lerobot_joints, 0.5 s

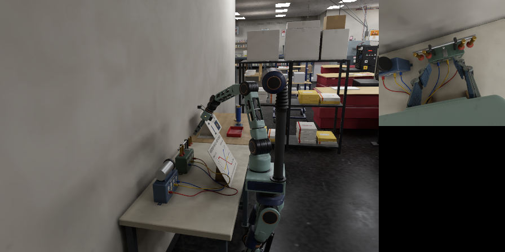R joints 58 17 17 99 23 43 -57, 512 -324 1179, 52 0 -85, 0 -100 0, 69. Torso joints 429. Base. Camera -41 1718 1819, 28 -92 -27, -96 -28 -4
{"j1.pos": 58.4, "j2.pos": 17.4, "j3.pos": 17.5, "j4.pos": 98.7, "j5.pos": 23.3, "j6.pos": 43.4, "j7.pos": -56.9, "grip.pos": 50, "t1.pos": 428.5, "forward.pos": 0.0, "left.pos": 0.0, "turn_left.pos": 0.0}

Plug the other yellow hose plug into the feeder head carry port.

{"done": true}
